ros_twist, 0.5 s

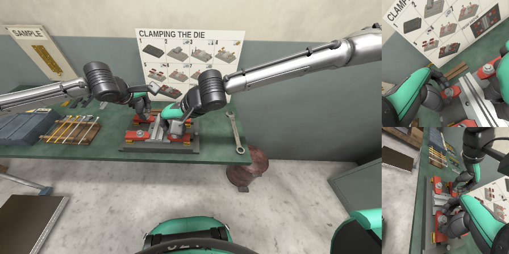R 412 18 83, 0 -1 -100, 61 79 -1, 26, tips 15 26 125, 24 67 125, 6 68 125, -10 40 65, -21 39 58. L 511 130 85, 0 0 -100, -100 9 0, 25, tips 15 -27 124, 24 -67 126, 6 -67 125, -10 -40 61, -22 -39 56. Base. Camera 144 -8 427, 64 -7 -76, -9 -100 1

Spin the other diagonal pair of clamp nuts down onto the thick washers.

right_twist: {linear: {x: 0.002, y: 0.000, z: 0.001}, angular: {x: 0.01, y: 0.00, z: 0.31}}
right_gripper: {position: 0.027}
right_thumb: {thumb_x: 0.000, thumb_y: 0.000, thumb_z: 0.000}
right_index: {index_x: 0.000, index_y: 0.000, index_z: 0.000}
right_middle: {middle_x: 0.000, middle_y: 0.000, middle_z: 0.000}
right_ring: {ring_x: 0.000, ring_y: 0.000, ring_z: 0.000}
right_little: {little_x: 0.000, little_y: 0.000, little_z: 0.002}
left_twist: {linear: {x: 0.001, y: -0.002, z: 0.002}, angular: {x: 0.00, y: 0.00, z: 0.36}}
left_gripper: {position: 0.026}
left_thumb: {thumb_x: 0.000, thumb_y: 0.000, thumb_z: 0.000}
left_index: {index_x: 0.000, index_y: 0.000, index_z: 0.000}
left_middle: {middle_x: 0.000, middle_y: 0.000, middle_z: 0.000}
left_ring: {ring_x: 0.000, ring_y: 0.000, ring_z: 0.007}
left_little: {little_x: 0.001, little_y: 0.001, little_z: 0.006}
cmd_vel: {linear: {x: 0.000, y: 0.000}, angular: {z: 0.000}}
